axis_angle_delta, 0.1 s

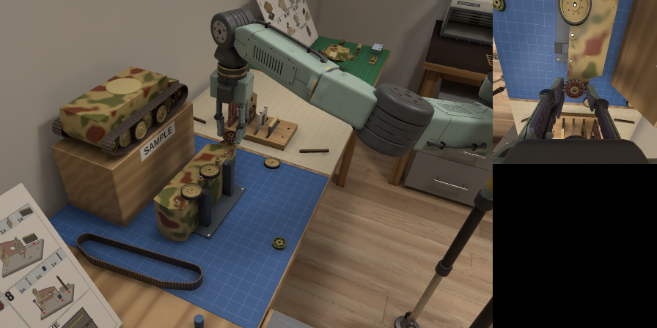R 799 66 144, 0 0 -100, 100 -10 0, 38. Base. Camera 589 814 667, 17 -76 -63, -97 -25 4

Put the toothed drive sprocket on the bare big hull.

position: 0.0 0.0 -0.4; rotation: -0.24 0.89 0.38 0.1; gripper: 2.9
